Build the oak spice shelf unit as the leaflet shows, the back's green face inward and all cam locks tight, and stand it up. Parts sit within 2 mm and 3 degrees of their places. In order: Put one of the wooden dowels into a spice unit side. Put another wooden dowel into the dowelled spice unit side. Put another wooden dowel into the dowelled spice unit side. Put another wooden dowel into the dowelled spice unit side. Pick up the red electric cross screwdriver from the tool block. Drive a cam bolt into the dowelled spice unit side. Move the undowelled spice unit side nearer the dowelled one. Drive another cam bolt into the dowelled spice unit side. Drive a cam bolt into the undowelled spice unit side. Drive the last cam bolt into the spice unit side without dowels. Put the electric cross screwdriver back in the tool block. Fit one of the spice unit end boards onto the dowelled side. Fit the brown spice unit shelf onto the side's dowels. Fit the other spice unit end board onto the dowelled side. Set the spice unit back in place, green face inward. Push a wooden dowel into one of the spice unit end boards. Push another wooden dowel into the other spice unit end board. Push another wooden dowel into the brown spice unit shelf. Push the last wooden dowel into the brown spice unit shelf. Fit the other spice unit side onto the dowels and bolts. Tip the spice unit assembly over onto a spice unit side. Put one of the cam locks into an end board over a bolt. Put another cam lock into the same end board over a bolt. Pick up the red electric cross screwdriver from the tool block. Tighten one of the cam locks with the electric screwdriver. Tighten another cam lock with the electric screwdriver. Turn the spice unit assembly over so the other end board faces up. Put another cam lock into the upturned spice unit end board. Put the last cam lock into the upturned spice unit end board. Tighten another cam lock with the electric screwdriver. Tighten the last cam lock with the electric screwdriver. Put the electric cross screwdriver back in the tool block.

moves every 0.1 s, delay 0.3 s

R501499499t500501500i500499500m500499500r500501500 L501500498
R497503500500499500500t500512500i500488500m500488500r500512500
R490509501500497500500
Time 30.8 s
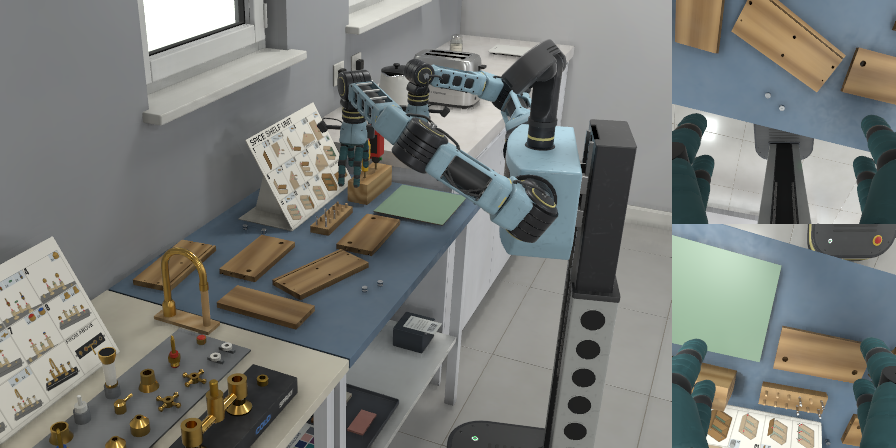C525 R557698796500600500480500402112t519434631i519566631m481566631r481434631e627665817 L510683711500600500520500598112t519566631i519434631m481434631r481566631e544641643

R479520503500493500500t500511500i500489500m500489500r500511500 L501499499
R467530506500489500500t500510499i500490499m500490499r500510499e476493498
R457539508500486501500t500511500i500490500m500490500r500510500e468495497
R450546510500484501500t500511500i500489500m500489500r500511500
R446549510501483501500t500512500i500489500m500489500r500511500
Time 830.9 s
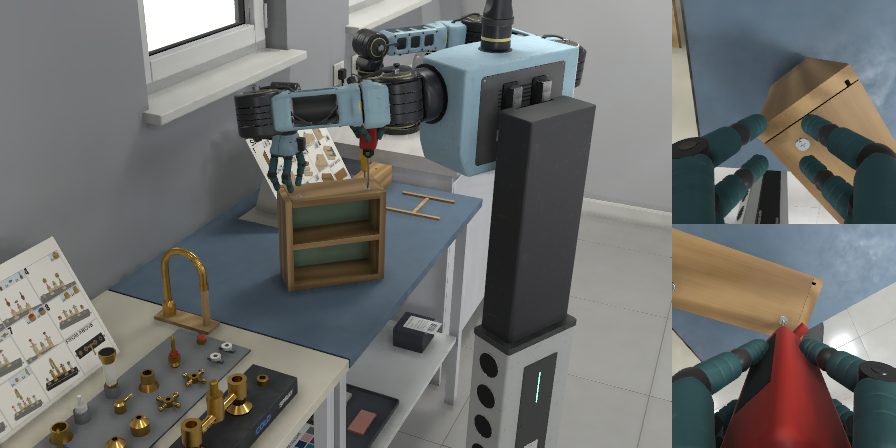C525 R520661720500600500583500555021t518481630i519519630m481516630r481484630e589608753 L470688706500600500538500593025t519521631i519480631m481479631r481521631e463620631

R502504500i504461476m503461473r503539473
R502504500i504461476m503461473r503539473
Ri504461476m503461473r503539473
R502505500500501500500i504461476m503461473r503539473
Ri504461476m503461473r503539473
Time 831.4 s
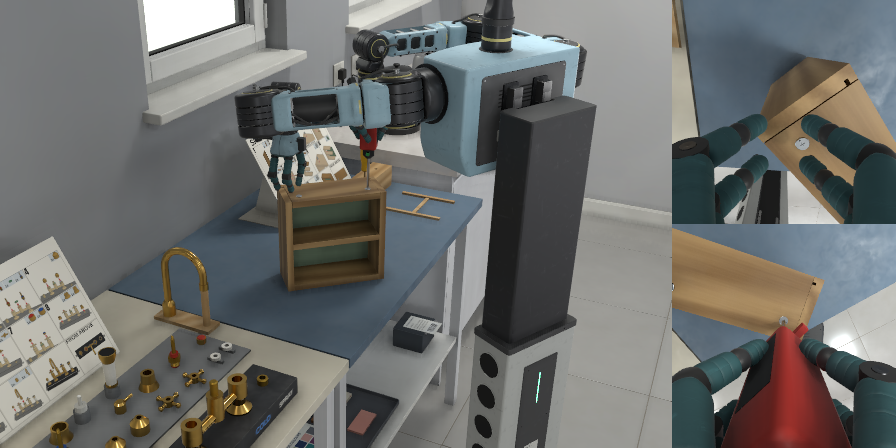C525 R520662720500600501583500555021t518481630i519519630m481516630r481484630e589608753 L470688706500600500538500593025t519521631i519480631m481479631r481521631e463620631

Ri504461476m503461473r503539473
Ri504461476m503461473r503539473
Ri504461476m503461473r503538473
Ri504461476m503461473r503538473 L501499500
R501505500i504461476m503461473r503538473
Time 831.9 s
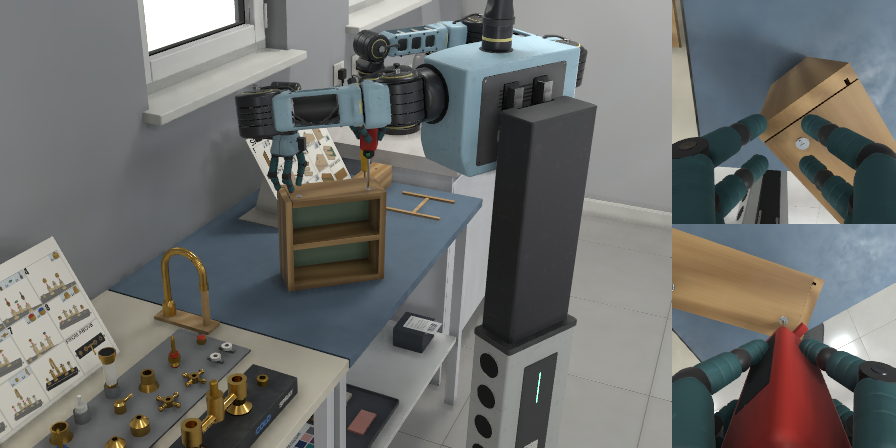C525 R520662720500600501583500555021t518481630i519519630m481517630r481484630e589608754 L470688706500600500538500593025t519521631i519480631m481479631r481521631e463620631

R501504500500501500500i504461476m503460473r503538473
R501501500i504461476m503460473r503538473
R502496500i504461476m503460473r503538473
R502489500i503461476m503461473r503538473
R502481500i503461476m503461473r503538473
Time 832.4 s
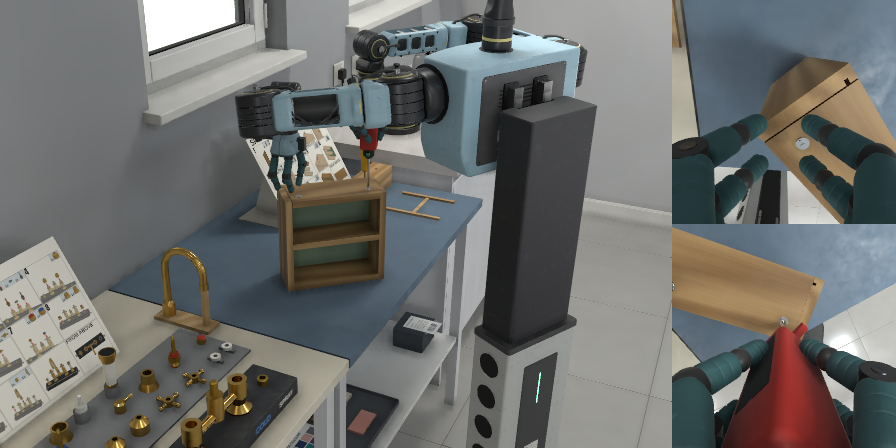C525 R520662720500600501583500556021t518481630i519519630m481517630r481484630e589608753 L470688706500600500538500593025t519521631i519480631m481479631r481521631e463620631

R502474499i503461475m503461473r503538473
R502472499i503461475m503461473r503538473
R502475499i503461475m503461473r503538473
R502481499i503461476m503461473r503538473
Ri503461475m503461473r503538473
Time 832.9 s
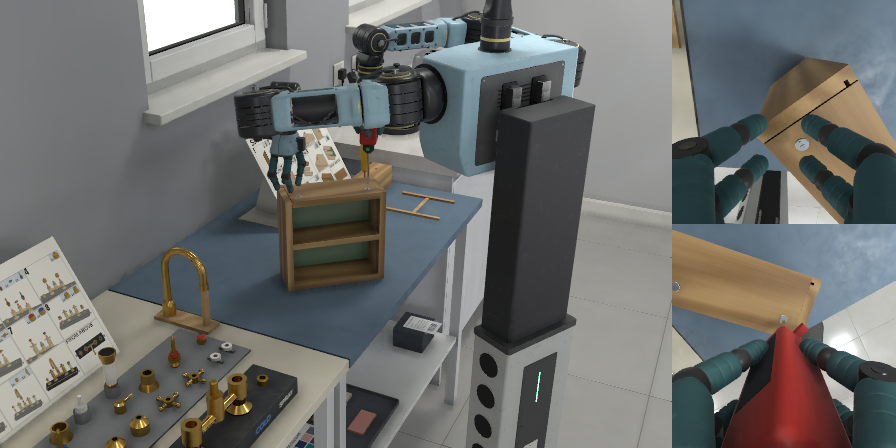C525 R520657721500600501584500555021t518481630i519519630m481517630r481484630e589606753 L470688706501600500538500593025t519521631i519480631m481479631r481521631e463620631

Ri503461475m503461473r503538473
R502498500i503461475m503461473r503538473
Ri503461475m503461473r503538473
Ri503461475m503461473r503538473
Ri503461475m503461473r503538473
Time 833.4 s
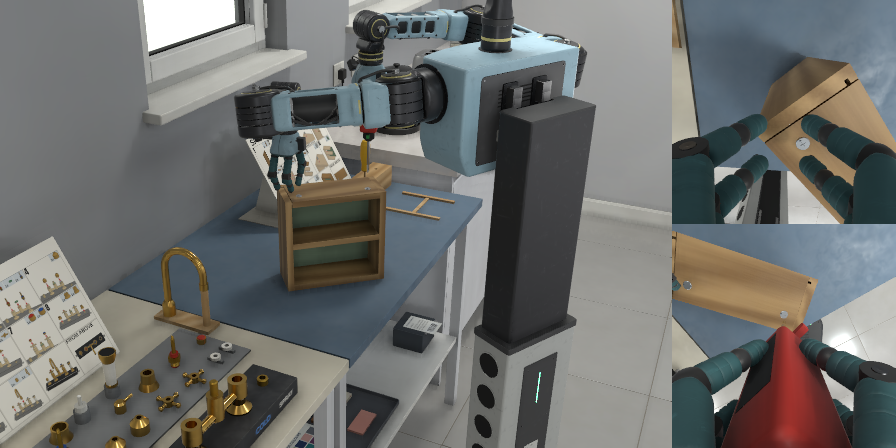C525 R520651720500600501584500555021t518481630i519519630m481517630r481484630e589603753 L470688706501600500538500593025t519521631i519480631m481479631r481521631e463620631

Ri503461475m503461473r503538473
Ri503461475m503461473r503538473
Ri503461475m503461473r503538473
Rt499525488i503461475m503461473r503538473
Ri503461475m503461473r503538473
Ri503461475m503461473r503538473
Ri503461475m503461473r503538473
Ri503461475m503461473r503538473
Ri503461475m503461473r503538473
Ri503461475m503461473r503538473 B500500501
Ri503461475m503461473r503538473 B504498508
Ri503461475m503461473r503538473 B511494521
Ri503461475m503461473r503538473 B520490536
Ri503461475m503461473r503538473 B527487549
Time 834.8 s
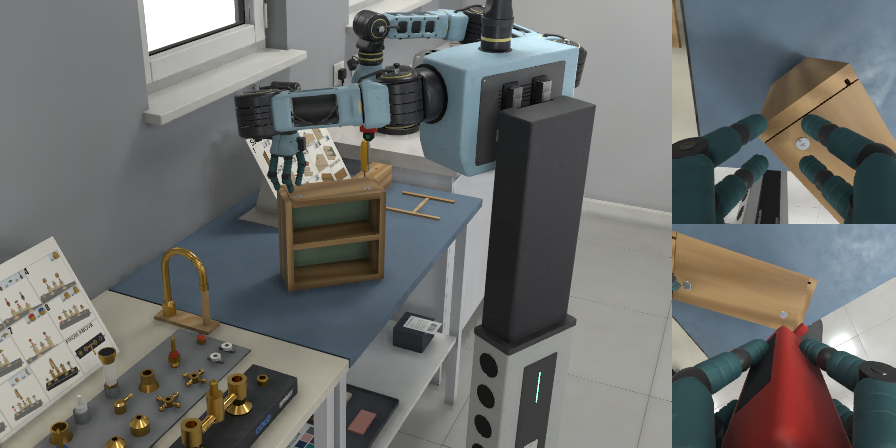C525 R520650720500600501584500555021t519481630i519519630m481517630r481484630e589603753 L470688706500600500538500593025t519521631i519480631m481479631r481521631e463620631

Ri503461475m503461473r503538473 B533484559
Ri503461475m503461473r503538473 B538483567
Ri503461475m503461473r503538473 B540482573
Ri503461475m503461473r503538473 B541482574
Ri503461475m503461473r503538473 B539482572
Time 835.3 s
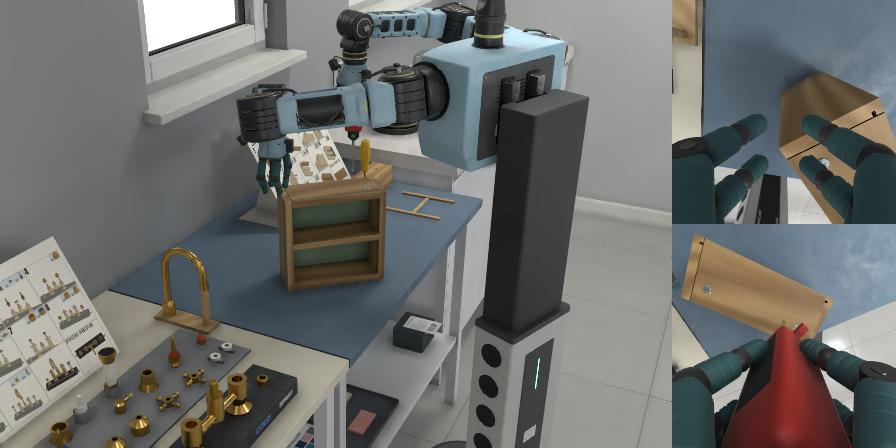C525 R508651722500600501575500566021t519481630i519519630m481517630r481484630e572603764 L461688701500600500524500597025t519521631i519480631m481479631r481521631e465620626

Ri503461475m503461473r503538473 B536483566
Ri503461475m503461473r503538473 B531485557
Ri503461475m503461473r503538473 B525488545
Ri503461475m503461473r503538473 B517492531
Ri503461475m503461473r503538473 B509496517
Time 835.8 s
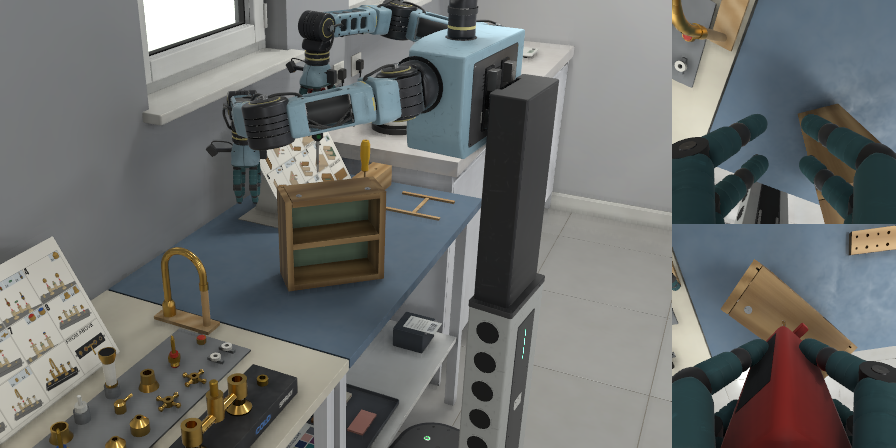C525 R486651720500600500555500583021t519481630i519519630m481517630r481484630e537603777 L446688687501600500498500600025t519521631i519480631m481479631r481521631e470620615

Ri503461475m503461473r503538473
Ri503461475m503461473r503538473
Ri503461475m503461473r503538473
Ri503461475m503461473r503538473
Ri503461475m503461473r503538473
